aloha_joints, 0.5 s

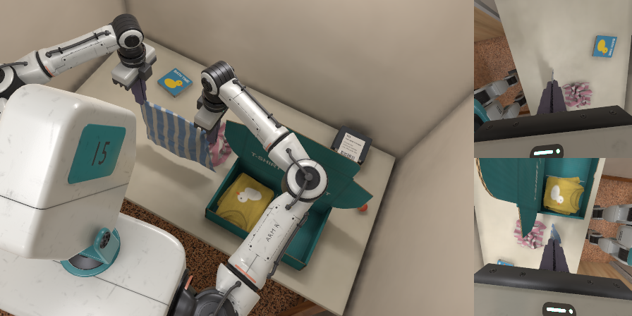R joints 103 20 -91 81 102 -95 -19, 502 -75 269, 0 0 -100, -98 17 0, 3. L joints 96 28 -82 74 93 -102 -53, 546 166 268, 0 0 -100, 98 -17 0, 3. Torso joints 405. Base. Camera -27 -229 1179, 47 6 -88, 32 -94 11
[1.682, 0.481, -1.430, 1.290, 1.615, -1.785, -0.925, 0.02, 1.803, 0.347, -1.597, 1.406, 1.777, -1.656, -0.331, 0.02, 0.405, 0.000, 0.000, 0.000]

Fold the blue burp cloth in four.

[1.645, 0.532, -1.451, 1.399, 1.607, -1.741, -0.872, 0.04, 1.805, 0.235, -1.697, 1.381, 1.762, -1.703, -0.271, 0.02, 0.407, 0.000, 0.000, 0.000]
